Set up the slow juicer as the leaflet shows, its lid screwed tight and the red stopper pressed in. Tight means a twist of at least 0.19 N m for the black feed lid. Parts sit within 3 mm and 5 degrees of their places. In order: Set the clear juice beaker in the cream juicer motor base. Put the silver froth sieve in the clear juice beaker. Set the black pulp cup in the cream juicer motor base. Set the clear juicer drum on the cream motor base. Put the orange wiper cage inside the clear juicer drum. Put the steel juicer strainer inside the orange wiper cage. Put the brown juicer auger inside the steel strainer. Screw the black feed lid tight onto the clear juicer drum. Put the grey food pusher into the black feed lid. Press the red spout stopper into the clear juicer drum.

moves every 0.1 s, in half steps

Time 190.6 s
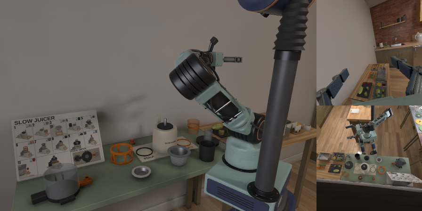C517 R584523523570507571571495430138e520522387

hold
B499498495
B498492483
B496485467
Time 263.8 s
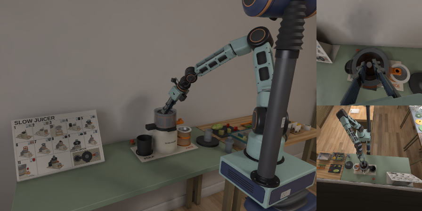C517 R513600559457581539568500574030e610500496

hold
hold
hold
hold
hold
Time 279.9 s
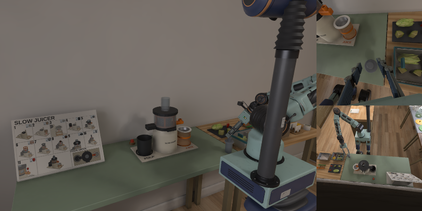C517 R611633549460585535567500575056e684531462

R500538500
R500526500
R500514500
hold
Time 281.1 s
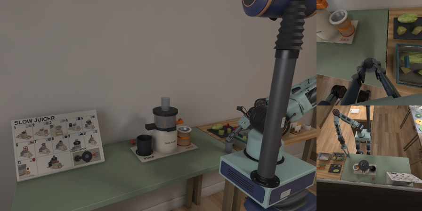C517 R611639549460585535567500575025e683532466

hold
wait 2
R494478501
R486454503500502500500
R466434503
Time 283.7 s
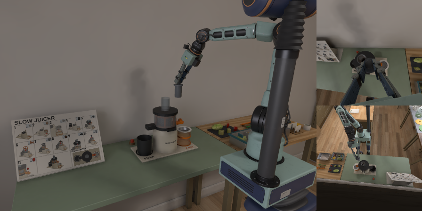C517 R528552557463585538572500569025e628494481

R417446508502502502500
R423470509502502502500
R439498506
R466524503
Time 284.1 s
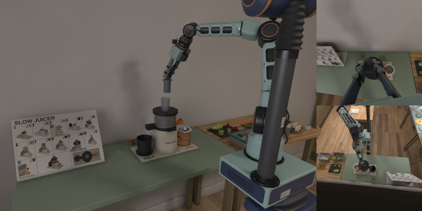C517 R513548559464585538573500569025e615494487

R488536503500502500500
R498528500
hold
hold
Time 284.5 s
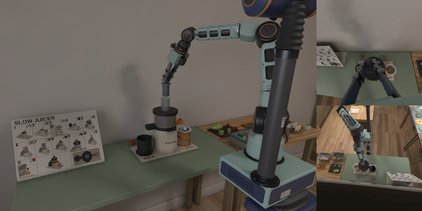C517 R513553559464585539573500568025e614495488

hold
R500512500
R500524500500500502500
R500528500
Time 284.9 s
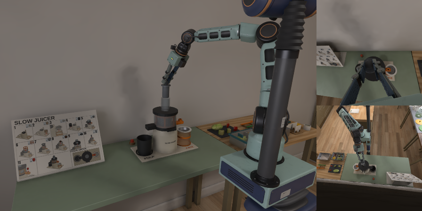C517 R513556559464585539574501568025e614495488

R502530500
R500536500
R500546500
R500550500
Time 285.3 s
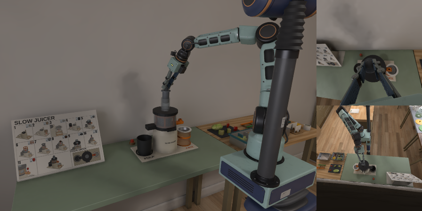C517 R513565559463585539574501568025e615496489

R500550498
R500544500
R500536500
R500520500
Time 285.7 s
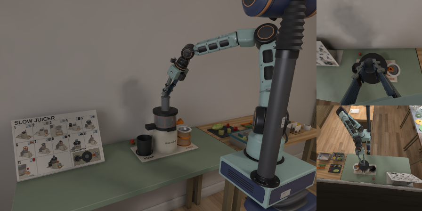C517 R513574559463585539574501568025e614497491

R500506498
hold
hold
R500502500500500498519
hold
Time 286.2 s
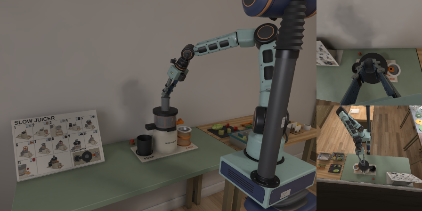C517 R513574559464585539574501568025e614497491

hold
hold
hold
hold
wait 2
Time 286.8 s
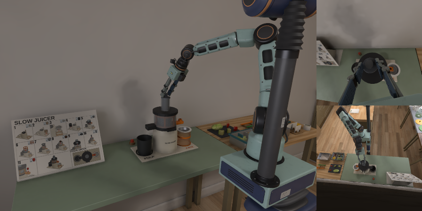C517 R513574559464585539574500568044e614497491

R500478502500502500500
R496454502500504500500
R484442505500508500500
R469448511500508500500
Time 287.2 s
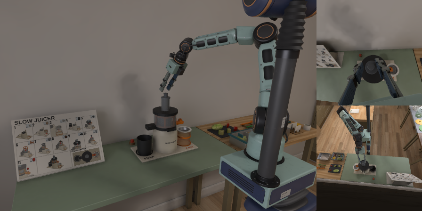C517 R510564560466585540576501565044e612496490

R452484518500508500500
R440524525500510500500
R433554526500512500500
R434570524502512500500
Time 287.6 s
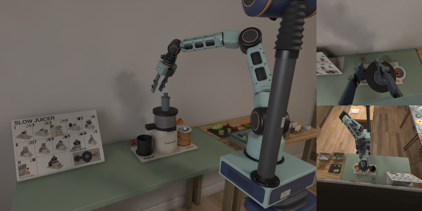C517 R497571565469586542581501559044e600500497

R436578520502512500500
R440578519502512500506
R440580519502512502500
R440580519502510502500
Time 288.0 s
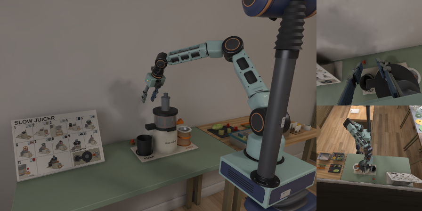C517 R484588569473585545586500551050e585510505

R440580517502510502500
R440582515500512500500
R443582513500512500500
R445586513502512502500
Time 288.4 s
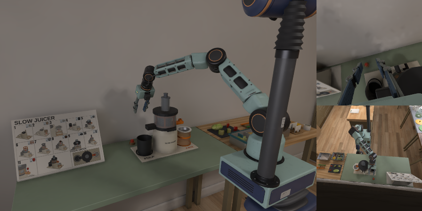C517 R471606572478586547590500543050e569523509

R449586513502512502500
R451588512502510502500
R457592508502510500500
R465594507502512500500
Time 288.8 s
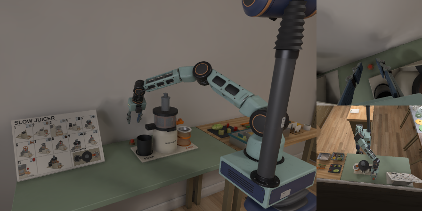C517 R461625574482585549594499535050e554538510

R479598506500510502500
R490594503500506502500
R498576502
R500556500
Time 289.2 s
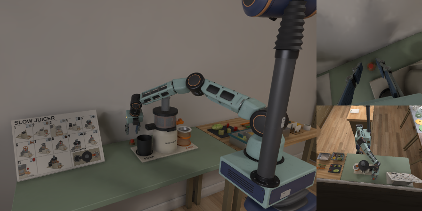C517 R459643574484585550595500531050e547551509

R502530500
hold
hold
hold
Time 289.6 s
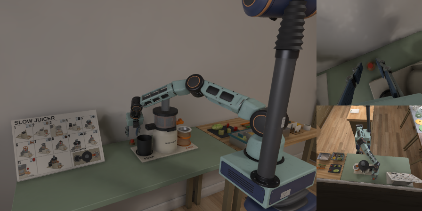C517 R459646574483585550595500532050e547553510

R500520502
R498540502
R498548500
R500540500
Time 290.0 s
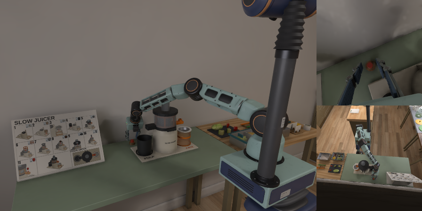C517 R459654574484585550595500531050e545558510

R502524498
hold
hold
R500500500500502500460
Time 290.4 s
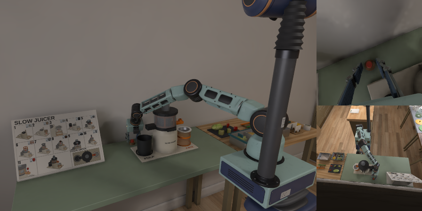C517 R459656574483585550595500531050e545559510

R500500502500502500460
R500500500500500500460
R500500500500500500460
R500500500500500500467
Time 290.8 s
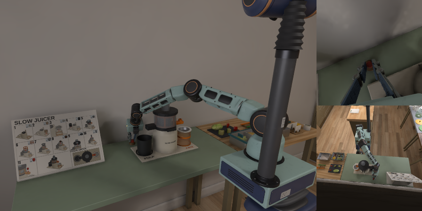C517 R459656574484585550595500531021e545559510

hold
hold
hold
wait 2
R500478500
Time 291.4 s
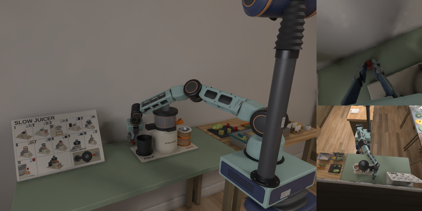C517 R459656574484585550595500531020e545559510

R500450500
R500422500
R500406500500498500500
R502396500500488500500
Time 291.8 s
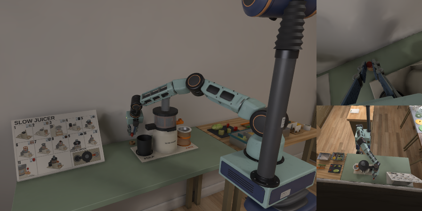C517 R459640574483585550595500532020e548550509

R508398503498476500500
R514398505498468500500
R519400508500468500500
R529402509500468500500
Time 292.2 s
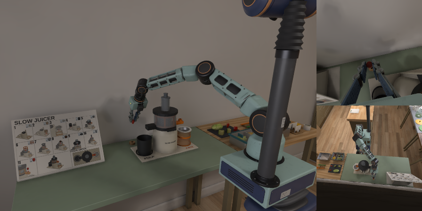C517 R462618575473585545586500551020e560536512

R539404512500466500500
R551410515498466500500
R559418515498468500500
R567426514500468500500
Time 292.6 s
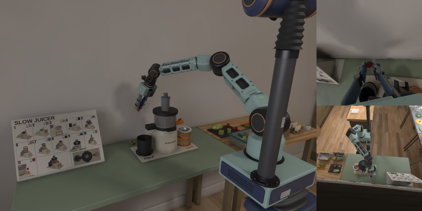C517 R472599578463585537571500570020e577526516

R577432513500466500500
R583442512498466500500
R587448510498468500500
R594454507498468500500
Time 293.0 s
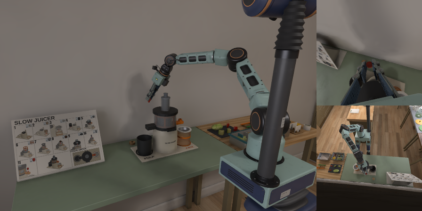C517 R490584580454585527551500586020e599522518

R594462501498468498500
R595468495498466498500
R598472487498466500500
R600480483498468500500
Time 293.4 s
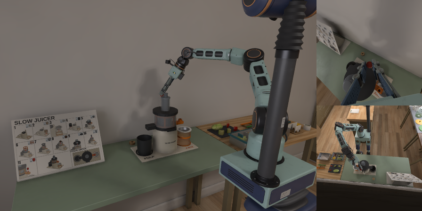C517 R510576579449585515529500596020e618523518

R602494479498466500500
R595516477498466500500
R587542476498466498500
R566570478498468498500
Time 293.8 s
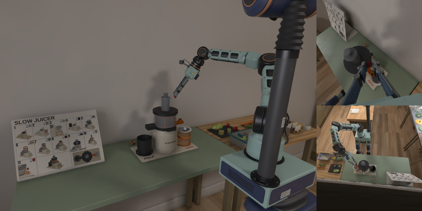C517 R531578574447584503504499600020e636529517

R544592484498468498500
R521600492498476500500
R508602497498484500500
R502582498
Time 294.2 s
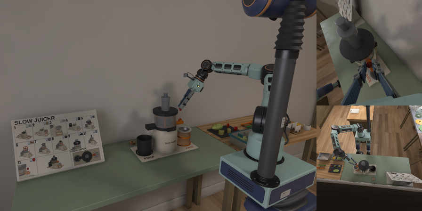C517 R537599572447584492486501599020e641542521

R500558500500498498500
R500530498
hold
hold
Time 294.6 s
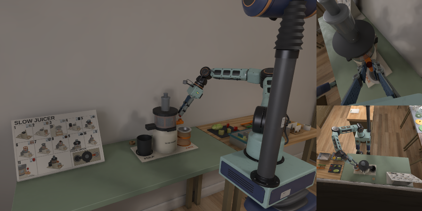C517 R537607572448585491485501599020e642546523

hold
R500508502
R500516502
R500520500
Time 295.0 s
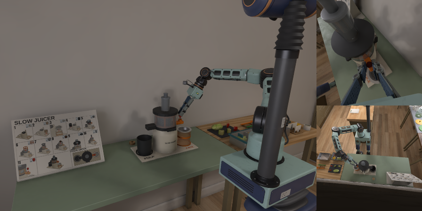C517 R537608572448585491485501599020e642546523

R500518500
R500518500
R500518500
R500516500
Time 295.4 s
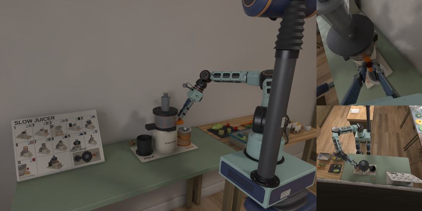C517 R537612572448585491485501599020e642548523

R500516500
R500524500500500500500
R502528500
R500532500
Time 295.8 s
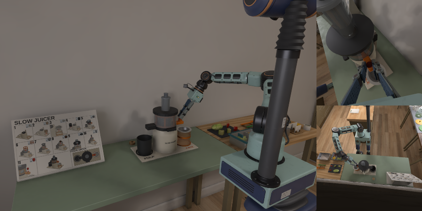C517 R537613572446584492485500599020e643549523

R500534498
R498534498
hold
hold
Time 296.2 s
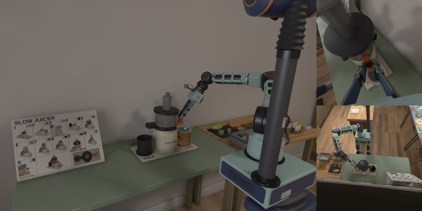C517 R538613573445583493485499599020e643550523

R496520498
R496510498
R496502498
R498496500
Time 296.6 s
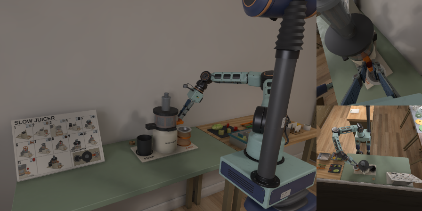C517 R537613572447584492485499599020e643549523

hold
R500498500
hold
hold
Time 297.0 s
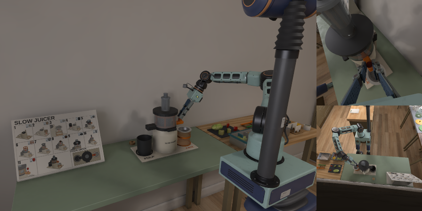C517 R537613572447585492485500599020e642548523

R500498500498500500514
hold
hold
hold
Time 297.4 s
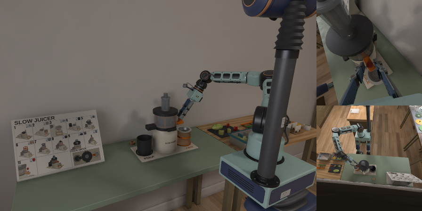C517 R537612572447584492485500599034e642549523

R506492501
R514476501
R522452504
R530432505
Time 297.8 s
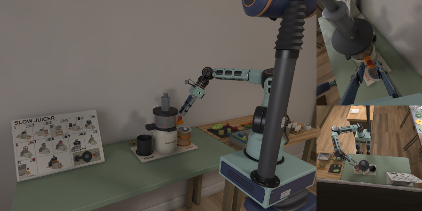C517 R540605573447584491485500599034e643546522

R536422505
R538418505
R530428505
R524446504
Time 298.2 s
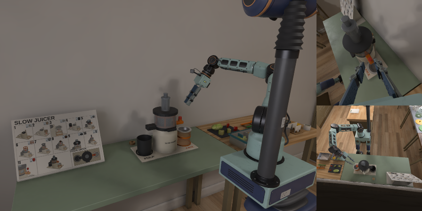C517 R548589574447584492485500599034e646540518

R514468501
hold
R500498500
hold
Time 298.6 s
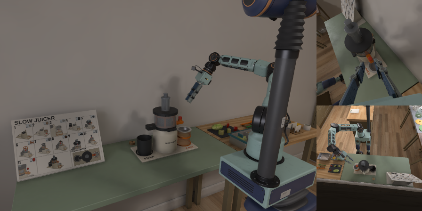C517 R549586574447585491485500599034e646538517

hold
hold
hold
hold
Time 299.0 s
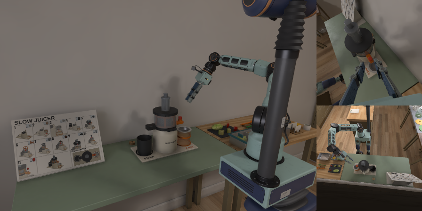C517 R549586574447585491485500599034e646538517

hold
hold
hold
hold
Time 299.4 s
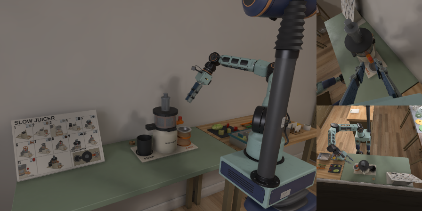C517 R549586574447585491485500599034e646538517

done
